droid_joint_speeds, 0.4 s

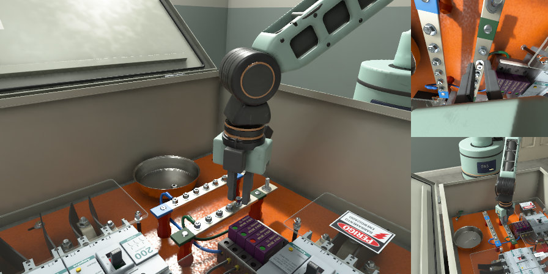R joints -13 75 -36 64 45 53 129, 717 -60 696, 0 0 -100, -38 92 0, 15. Torso joints 91. Camera 1042 218 1005, -61 -69 -39, -76 65 2

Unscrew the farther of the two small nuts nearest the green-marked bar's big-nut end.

[0.09, -0.06, 0.21, 0.00, -0.26, -0.08, -1.07, 0.91, 0.000]
